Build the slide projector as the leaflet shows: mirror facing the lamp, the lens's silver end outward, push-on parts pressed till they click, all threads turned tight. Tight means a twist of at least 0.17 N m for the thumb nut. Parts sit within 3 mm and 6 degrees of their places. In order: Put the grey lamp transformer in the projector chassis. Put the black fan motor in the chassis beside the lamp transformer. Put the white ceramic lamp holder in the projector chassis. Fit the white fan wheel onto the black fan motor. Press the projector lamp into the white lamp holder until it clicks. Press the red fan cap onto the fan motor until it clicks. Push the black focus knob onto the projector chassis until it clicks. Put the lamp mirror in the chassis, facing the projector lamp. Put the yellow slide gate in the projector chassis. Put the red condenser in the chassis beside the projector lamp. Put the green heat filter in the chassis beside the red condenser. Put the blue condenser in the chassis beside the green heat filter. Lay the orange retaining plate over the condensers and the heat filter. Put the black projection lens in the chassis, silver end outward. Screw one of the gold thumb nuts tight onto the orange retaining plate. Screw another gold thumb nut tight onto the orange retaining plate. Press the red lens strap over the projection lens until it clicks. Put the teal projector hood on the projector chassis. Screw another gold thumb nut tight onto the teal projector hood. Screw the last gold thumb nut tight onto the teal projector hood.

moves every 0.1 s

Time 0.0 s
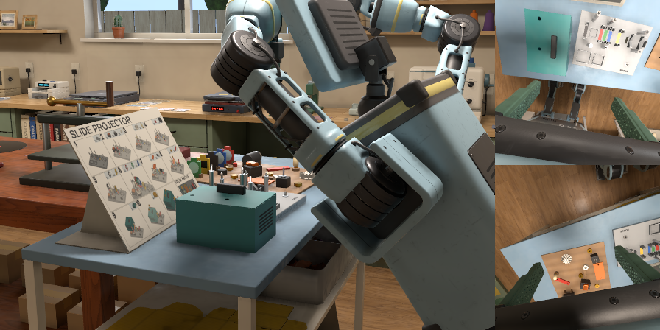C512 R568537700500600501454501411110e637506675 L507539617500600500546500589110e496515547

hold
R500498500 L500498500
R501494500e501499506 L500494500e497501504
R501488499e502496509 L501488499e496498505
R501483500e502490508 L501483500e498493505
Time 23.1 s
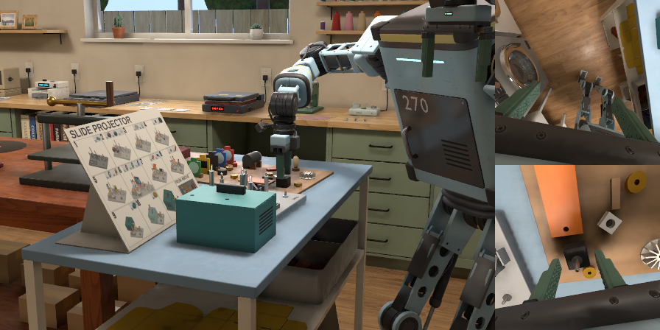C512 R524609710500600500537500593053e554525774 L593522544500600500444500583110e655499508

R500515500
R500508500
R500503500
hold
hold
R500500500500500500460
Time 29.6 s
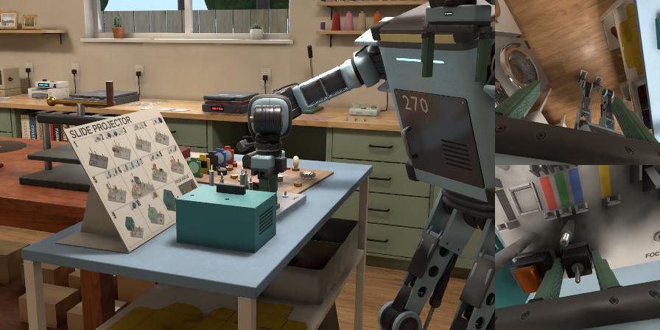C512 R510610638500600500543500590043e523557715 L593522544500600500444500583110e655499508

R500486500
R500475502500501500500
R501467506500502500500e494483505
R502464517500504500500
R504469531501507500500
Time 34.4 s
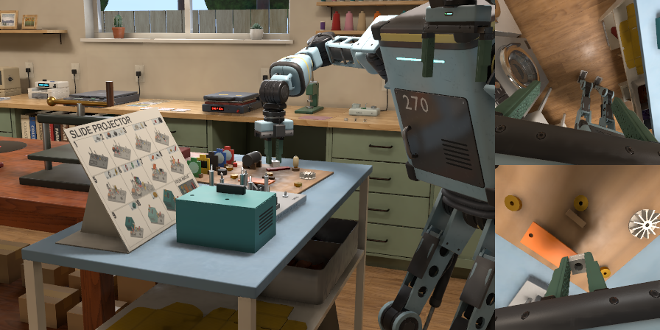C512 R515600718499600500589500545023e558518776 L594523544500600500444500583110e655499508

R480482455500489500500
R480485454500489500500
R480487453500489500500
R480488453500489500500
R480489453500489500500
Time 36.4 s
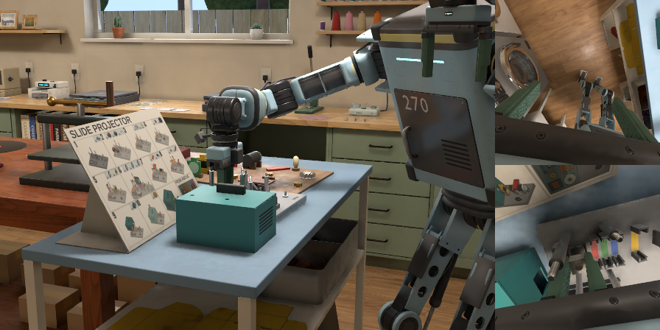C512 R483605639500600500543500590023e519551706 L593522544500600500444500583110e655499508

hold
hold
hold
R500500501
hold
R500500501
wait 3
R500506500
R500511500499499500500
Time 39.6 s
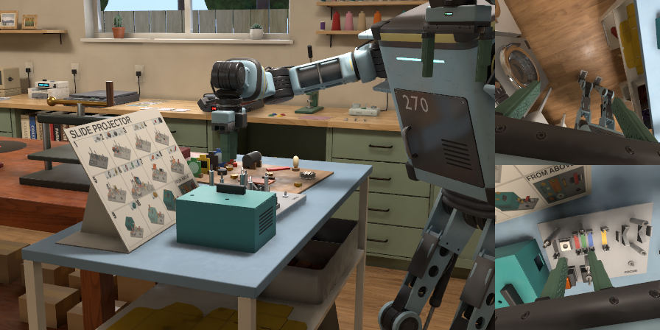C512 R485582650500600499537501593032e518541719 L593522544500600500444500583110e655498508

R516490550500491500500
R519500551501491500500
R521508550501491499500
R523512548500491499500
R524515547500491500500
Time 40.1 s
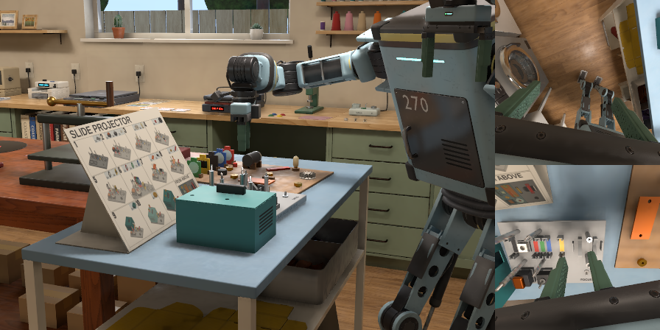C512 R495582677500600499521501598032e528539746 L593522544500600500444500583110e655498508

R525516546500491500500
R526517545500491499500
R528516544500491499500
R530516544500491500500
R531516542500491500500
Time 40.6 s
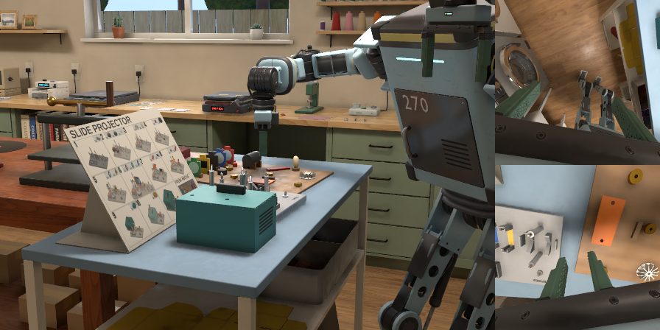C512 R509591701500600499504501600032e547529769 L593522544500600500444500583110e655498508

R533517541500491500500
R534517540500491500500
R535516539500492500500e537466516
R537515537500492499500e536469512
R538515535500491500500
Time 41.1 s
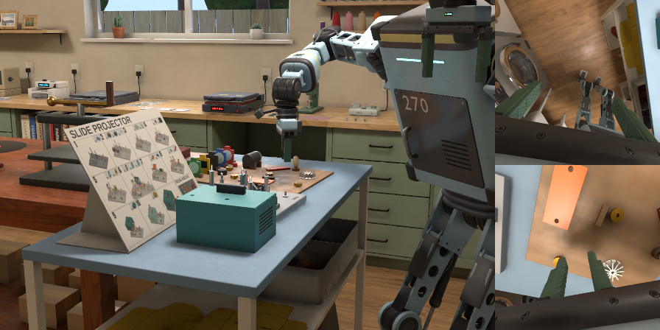C512 R528600722500600500488500599032e567510780 L593523544500600500444500583110e655499508

R538515534500491500500
R537515532500492500500
R532512526500494500500
R525509519500495500500
R516506511
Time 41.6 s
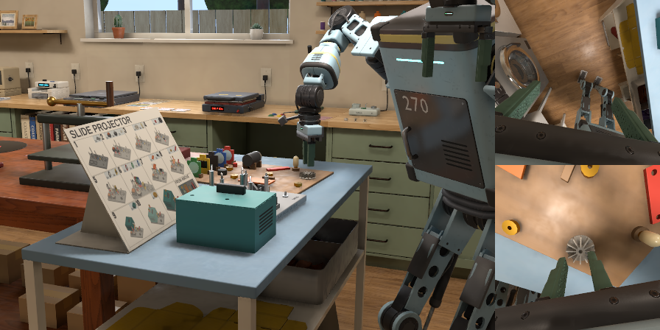C512 R546607738499600499474500597032e579496780 L593522544500600500444500583110e655499508

R507503505e504499501
hold
hold
hold
hold
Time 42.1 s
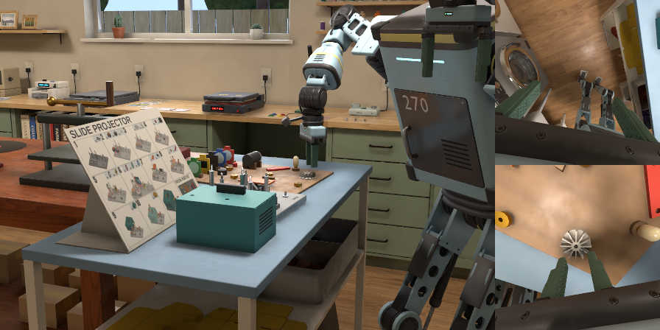C512 R547607739500600500473500596032e580496781 L593522544500600500444500583110e655499508

R500499500500500500537
hold
hold
hold
hold
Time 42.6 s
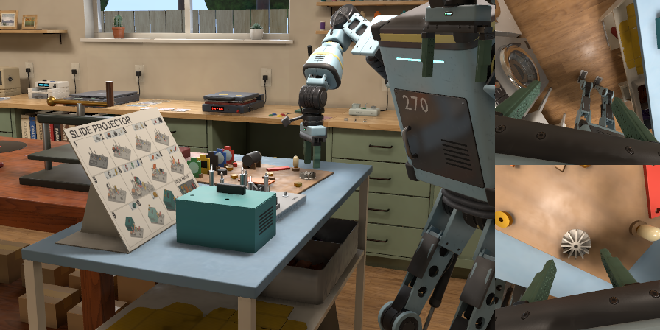C512 R547607739500600500473500596069e580496781 L593522544500600500444500583110e655499508

hold
R499501500
R494505499501499500500
R490509498
R492514498
R496517500
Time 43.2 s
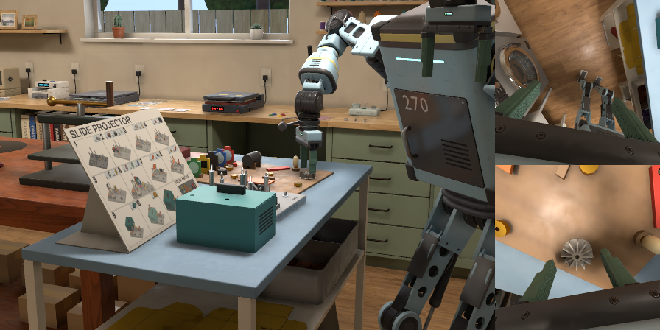C512 R544611738500600500473499596069e576500781 L593522544500600500444500583110e655499508

R499516500
R499512500
R500507500
hold
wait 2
R500500500500500500460
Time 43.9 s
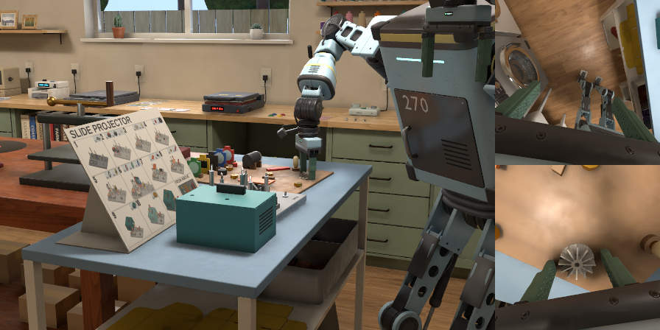C512 R544616738500600500473499596069e573504781 L593522544500600500444500583110e655499508

R500500500500500500460
R500500500500500500460
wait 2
R500500500500500500460
R500500500500500500460
R500500500500500500490
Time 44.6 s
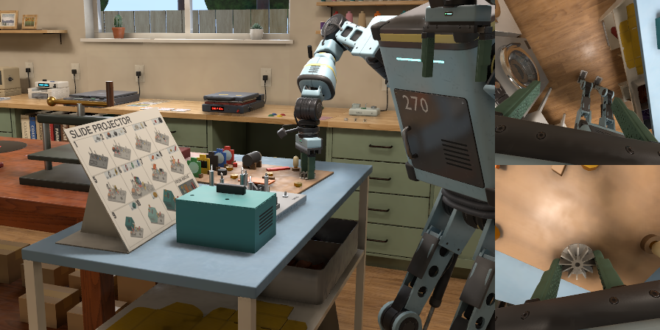C512 R544616738500600500473499596049e573504781 L593522544500600500444500583110e655499508

R499495499500500500490
R498487497500500500490
R495480490500499500500
R489477478500498500500e500503501
R484478467500496500500e491515500
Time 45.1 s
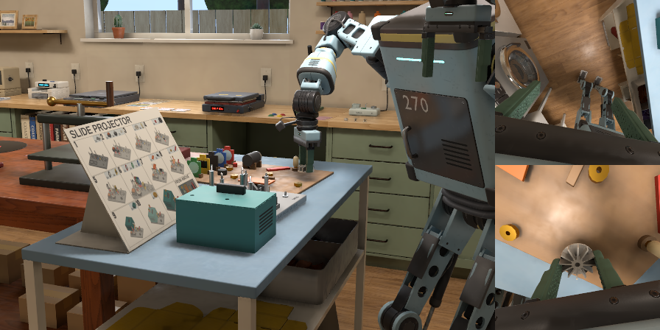C512 R543610735499600501472499596049e574502781 L594522544500600500444500583110e655498508

R480481459500496500500
R479484455500495500500
R479486455500495500500
R480488454500496500500
R481488453500496500500
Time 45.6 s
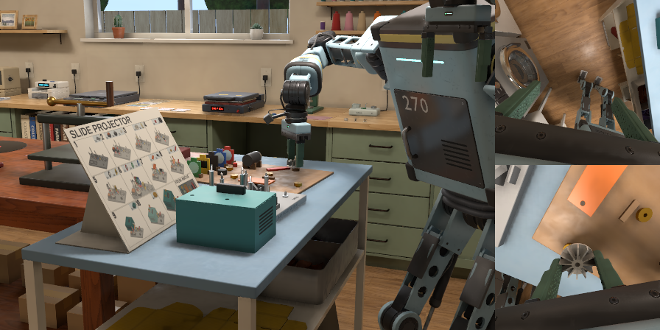C512 R531600710500600501464499593049e559519777 L593522544500600500444500583110e655499508

R481487453500495500500
R482488453500495500500
R482488453500495500500
R483487453499496500500e463525460
R484487452499496500500e465519458
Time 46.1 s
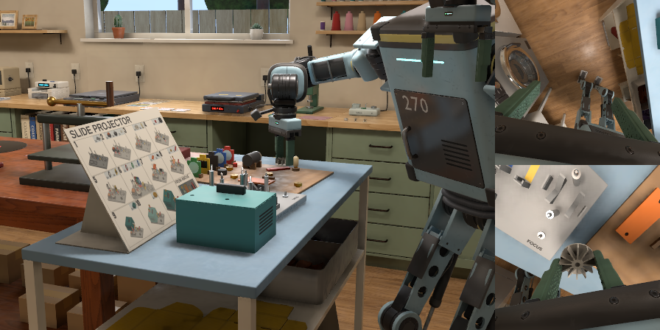C512 R522593685500600500456500590049e539537760 L593522544500600500444500583110e655499508

R485488452500495500500
R486489452500495500500
R486490451500496501500
R487493450499496501500
R487496450499495500500
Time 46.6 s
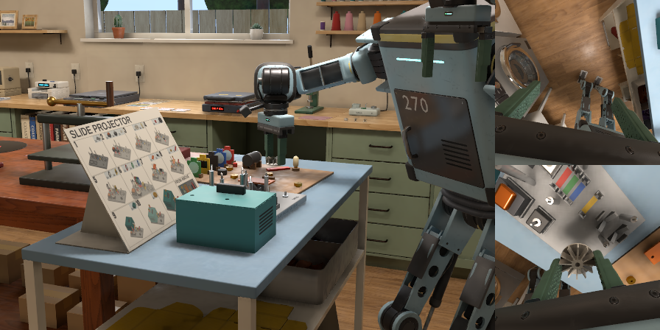C512 R515588658500600500449500586049e524545734 L593522544500600500444500583110e655499508

R489503453500495500500
R491511457500496500500
R493517468
R496519483499499501500
R498516494499499501500
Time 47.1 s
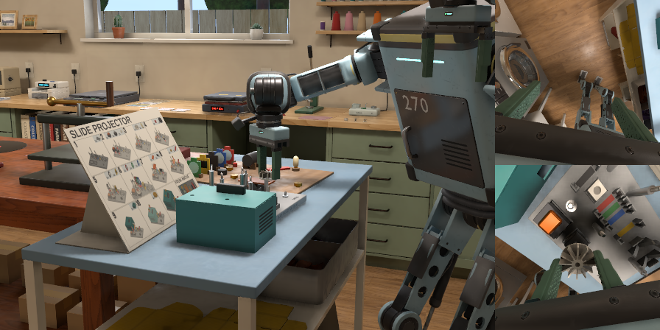C512 R510593639500600500444500583049e520549715 L593522544500600500444500583110e655499508

R500508499
hold
hold
hold
R500504500
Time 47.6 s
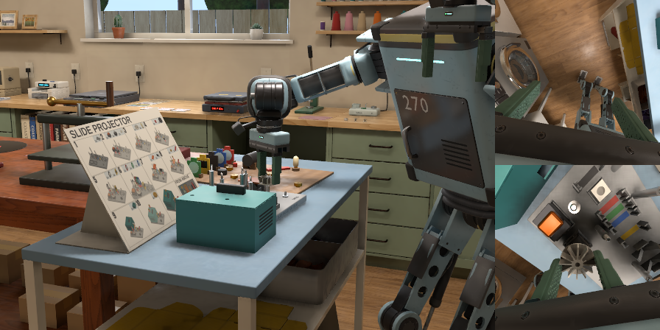C512 R510595638499600500443500582049e520550715 L593522544500600500444500583110e655499508

R499508500
R500509500
R500509500
R500511500
R500513500
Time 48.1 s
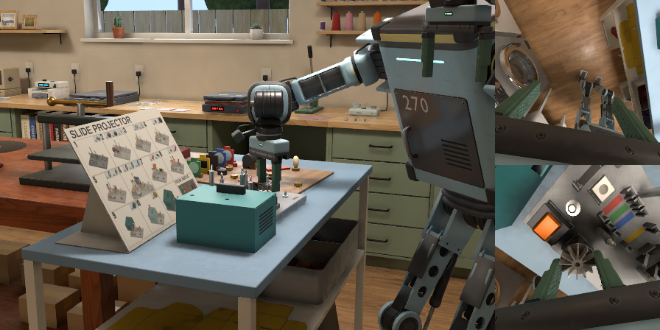C512 R510601638500600500443500582049e521552715 L593522544500600500444500583110e655499508

R500512500
R500510500
hold
hold
hold
R500501500501500500510
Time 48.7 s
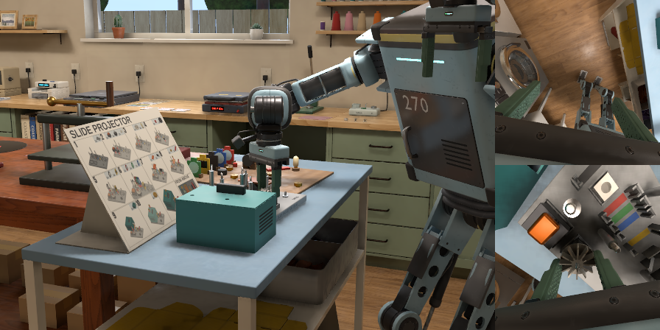C512 R510604638500600500443500582049e521553715 L593522544500600500444500583110e655499508

hold
hold
hold
R500494500
R500485500
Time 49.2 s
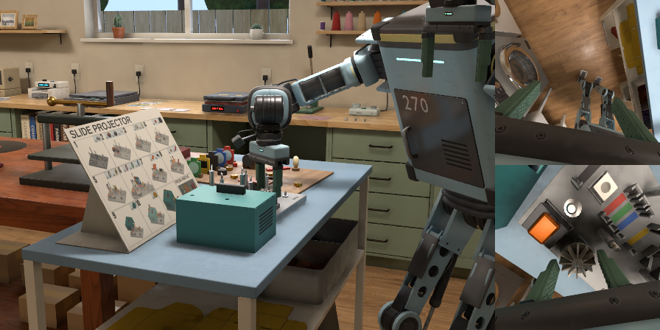C512 R510603638500600501443499582059e521553714 L593522544500600500444500583110e655499508

R500477505500501500500
R502473513500503499500
R504475526500505500500
R507482541500507500500
R510491552500509500500
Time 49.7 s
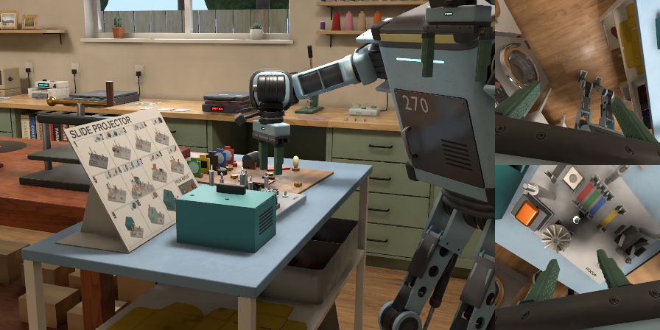C512 R512591652499600500451500587059e522548725 L593522544500600500444500583110e655499508

R511497555500510499500
R511501555500510499500e523486555
R511504554500510500500e526481554
R511504554500510500500
R512505555500510499500
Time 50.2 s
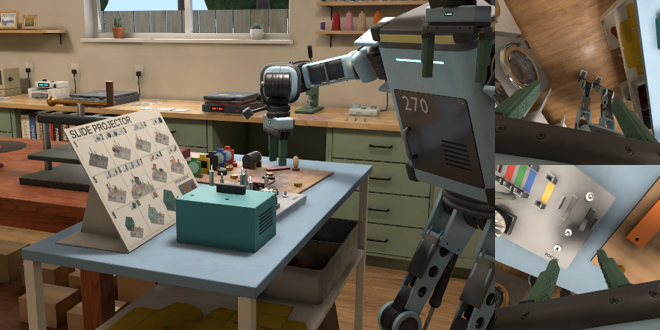C512 R518592681500600500468500595059e534540754 L593523544500600500444500583110e655499508

R512504555500510500500
R513505554501511500500
R513504553501511500500
R513504554500510499500
R514504554500510500500
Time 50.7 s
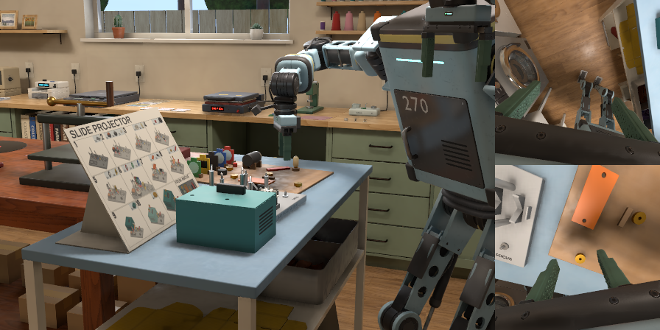C512 R525595711500600500486500599059e556521775 L593522544500600500444500583110e655499508

R514504554500510500500
R514504554500510500500
R514504554500510500500e541465507
R515504553500510500500
R515504553500510500500
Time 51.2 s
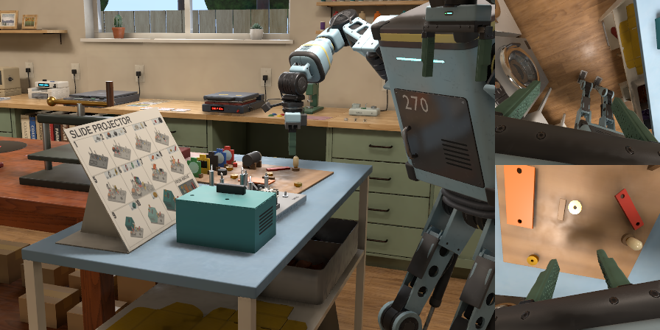C512 R532597740500600500505500600059e579499781 L593522544500600500444500583110e655498508

R516505552500510499500
R515504550500510500500
R513503542500508500500e522489498
R510502532501506500500
R506502520501504500500
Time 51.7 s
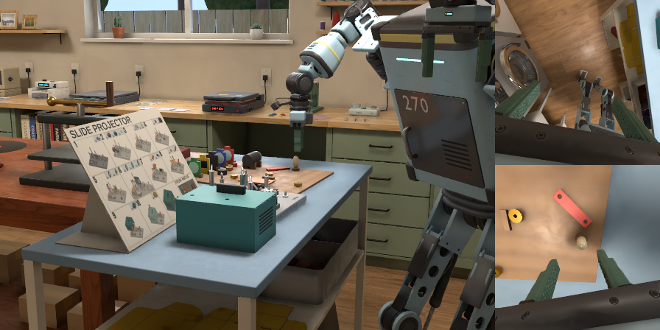C512 R539599762500600500520500598059e592491780 L594522544500600500444500583110e655499508

hold
R501500502
R500500500500500500500
hold
R497504501500500500477
R493509502
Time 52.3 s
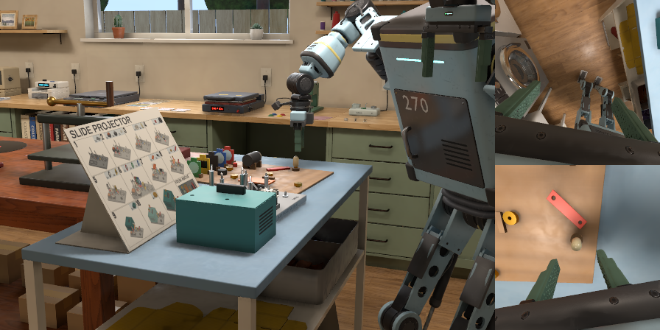C512 R539599763500600500520500598051e592491780 L594522544500600500444500583110e655499508

R492516502
R495521501
R498522501
R500519500
R500512500
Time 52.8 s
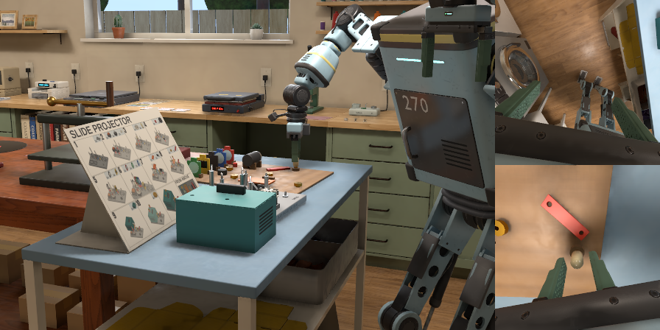C512 R537609764500600500520500598036e584496781 L593522544500600500444500583110e655499508

R500505500
hold
hold
R500500500500501501464
hold
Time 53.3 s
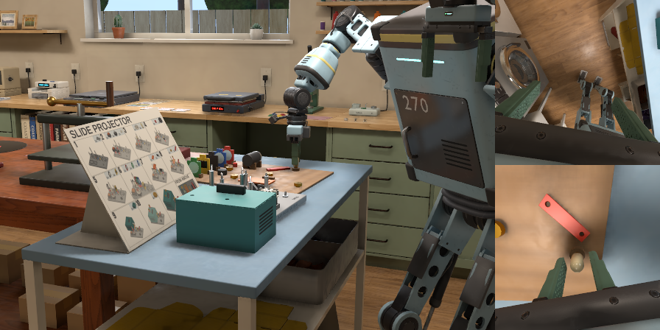C512 R537611764499600500521500598029e584497782 L593522544500600500444500583110e655499508

R500500500500500500500
hold
hold
hold
R500495500
R500487500
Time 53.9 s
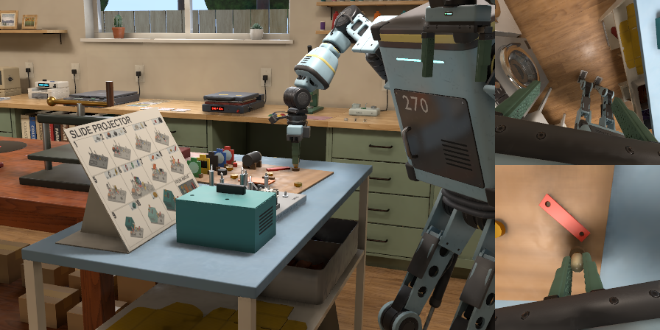C512 R537610764499600500521500598017e584496781 L593522544500600500444500583110e655499508

R499481497
R497478491e511493499
R492479481500501500500e505498500
R486482467500502500500e494504501
R482486458500502499500e482511501
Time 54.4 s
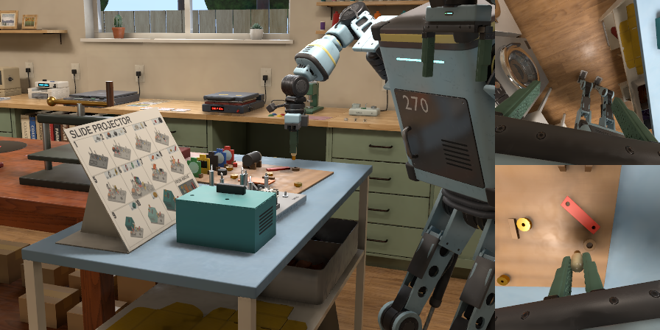C512 R533599756499600500522500597017e587494781 L594522544500600500444500583110e655499508

R479489453500502499500e475517501
R478491451500503500500e470522500
R479491450500503500500e468527499
R479491451500503500500
R479492451500502500500
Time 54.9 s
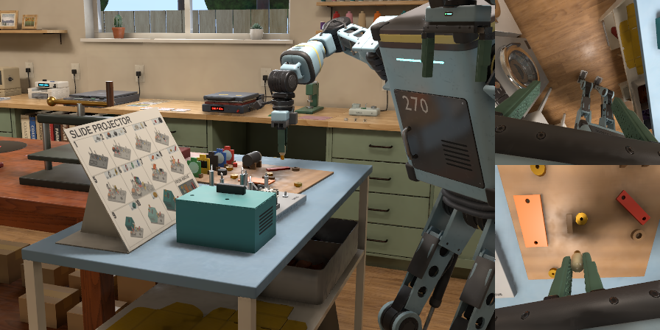C512 R522594730500600500527500596017e571507780 L593523544500600500444500583110e655499508

R478491451500502500500
R479492451500503500500
R479492451
R478492451500502500500
R478491451500503500500
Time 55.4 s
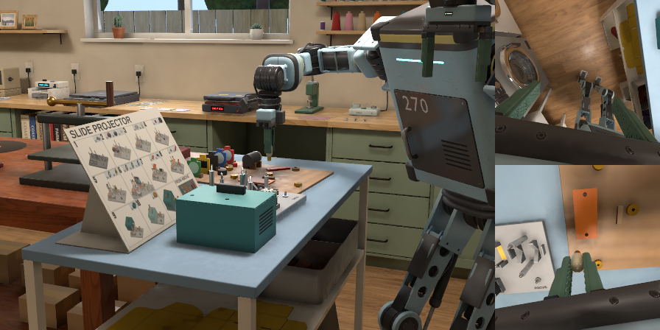C512 R511589703500600500531500595017e549527770 L593522544500600500444500583110e655499508

R479491451500503500500e461528463
R479492451500502501500
R478493451500502501500
R479495451500503500500
R479495450499503500500
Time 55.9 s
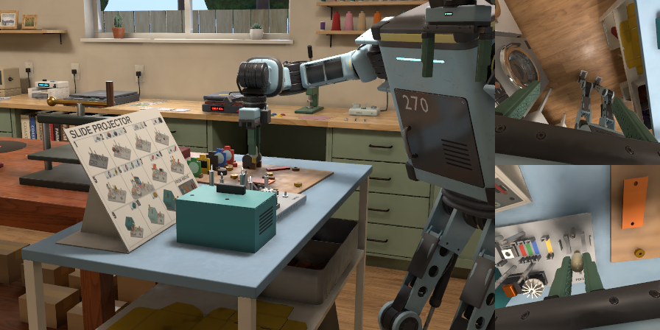C512 R501585679500600501536500593017e529540747 L593522544500600500444500583110e655498508

R478498450499503500500
R478501450500503500500
R479505451500502501500
R480510452500502501500
R481519457499502501500
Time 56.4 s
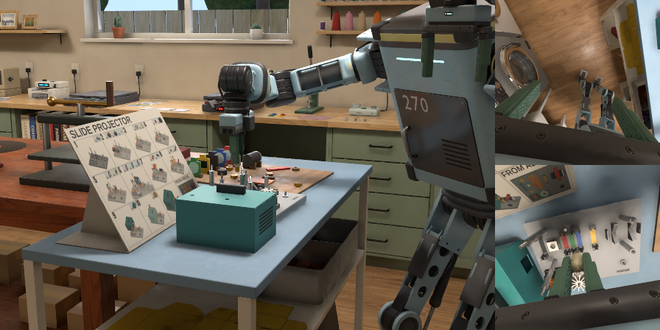C512 R489586650500600500541500591017e519545719 L593522544500600500444500583110e655498508

R484528464499502501500
R489531476
R494528488500501500500
R498520497
hold
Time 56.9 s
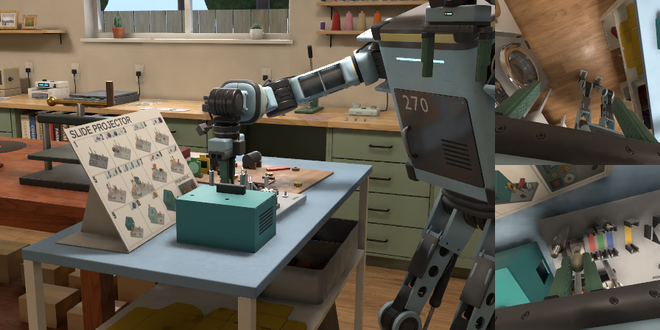C512 R484600638500600500543500590017e519550707 L593522544500600500444500583110e655498508

R500502501
R499500500
hold
hold
R501504500500500501500
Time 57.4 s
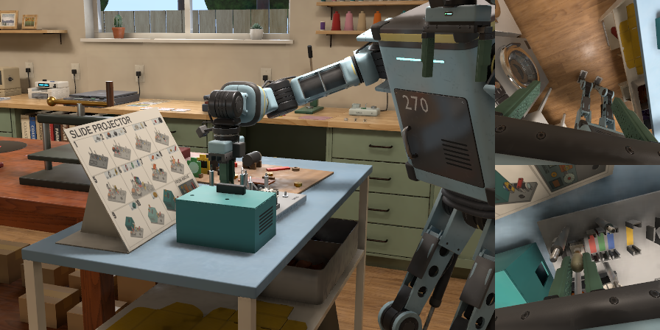C512 R484601638500600500543500590017e519550707 L593522544500600500444500583110e655498508

R501509500
R500512500500500501500e500501501
R500511500
R500509500
R500509500
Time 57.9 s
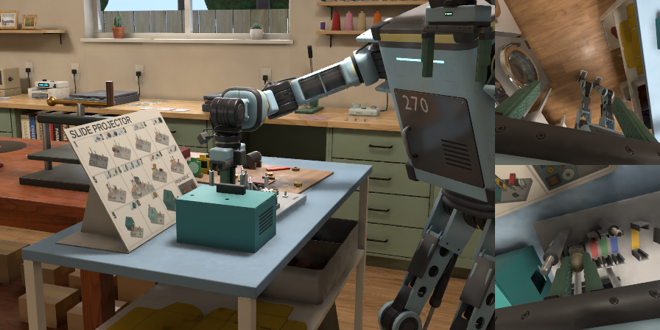C512 R484605638499600500543501590017e520551707 L593522544500600500444500583110e655499508

R500510500
R500513500
R500514500
hold
hold
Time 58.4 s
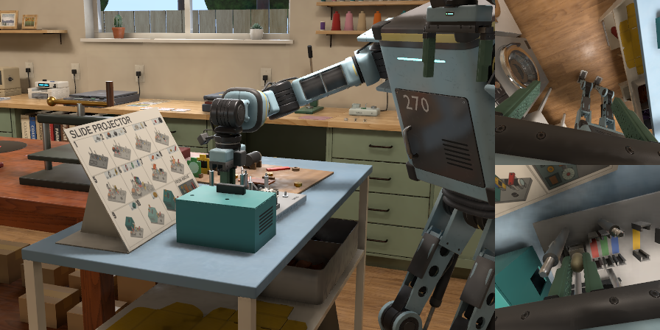C512 R484606638498600500543501590017e520551707 L594522544500600500444500583110e655499508

R500508501
R500503501
R500499501
R500496501
R500495500
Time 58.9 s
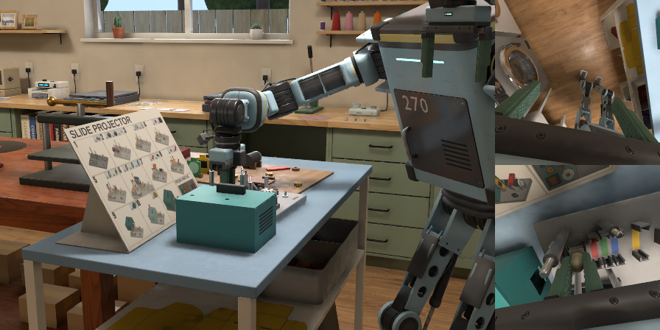C512 R484605639499600500543501590017e520551707 L593523544500600500444500583110e655499508

hold
hold
hold
R500503500
R500505500
R500505500
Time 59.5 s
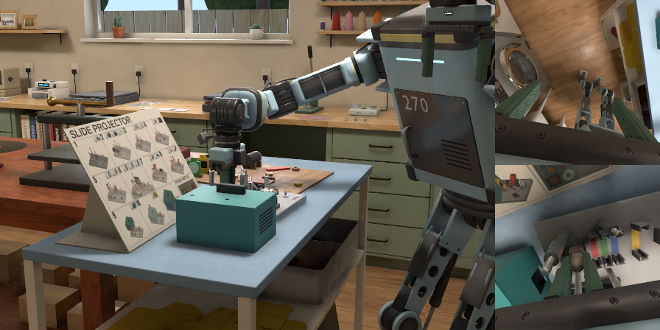C512 R484606638499600500543501590017e520551707 L593522544500600500444500583110e655499508

hold
hold
R500501500500500500510
R500501500500500500509
hold
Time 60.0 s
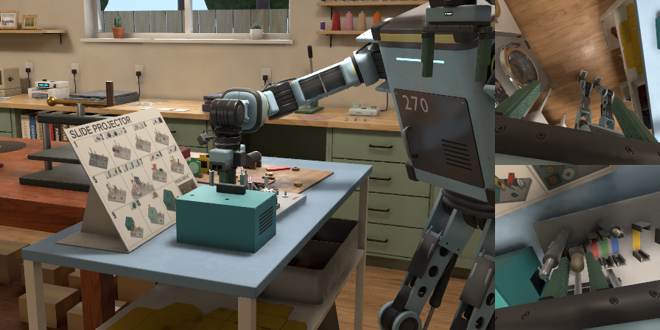C512 R484606638499600500543500590026e520552707 L593522544500600500444500583110e655499508

hold
R500495500
R500486501
R501476504
R503471509
R507473520
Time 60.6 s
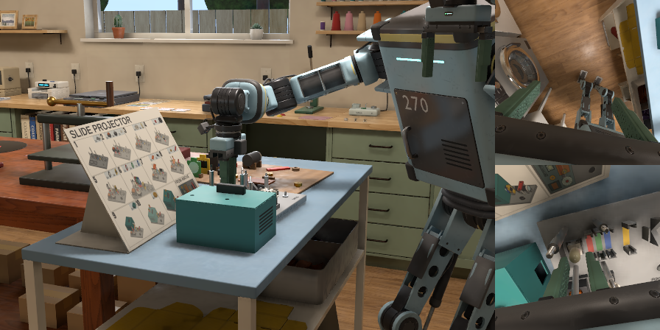C512 R485597640499600500543501590026e519548709 L593522544500600500444500583110e655499508

R512479536
R515487547
R515493551
R514498552
R513500553
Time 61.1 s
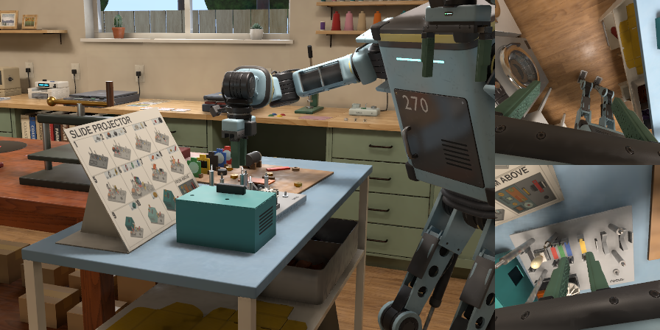C512 R491590664498600500543501590026e524545734 L593522544500600500444500583110e655499508

R512501553501501499500
R510501553
R509502554
R507502554
R506502554
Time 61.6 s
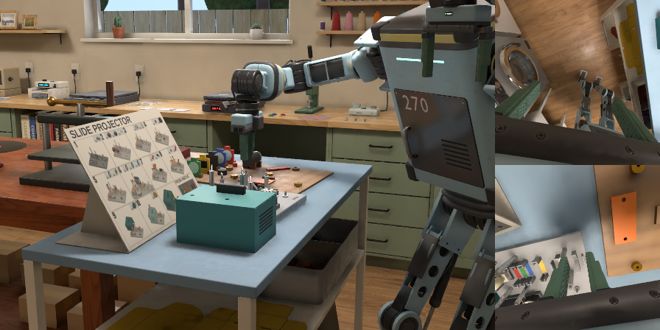C512 R496591693499600501544500590026e537538758 L593522544500600500444500583110e655499508

R504502554
R502502554499501500500
R501501554
R500501554
R498502554
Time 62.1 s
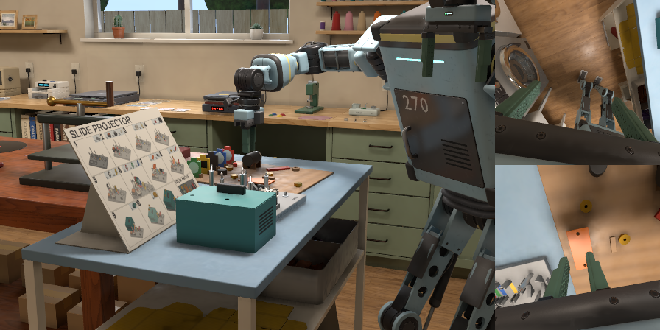C512 R497592722499600500544501590026e553523774 L593522544500600500444500583110e655499508

R496502554
R494502554
R493503553500501499500e513490506
R492504553
R491507552
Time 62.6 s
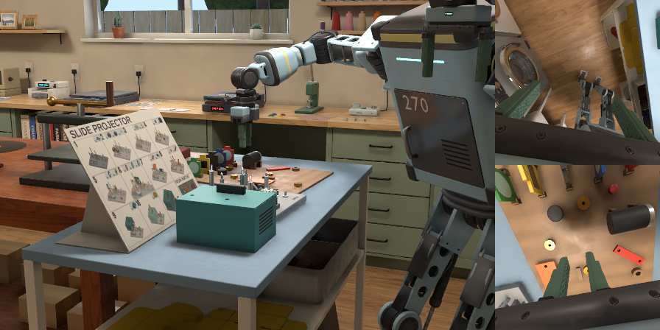C512 R494593751500600499545501589026e562515778 L593522544500600500444500583110e655499508

R490511552
R489516548
R490523542
R492525531
R495525517
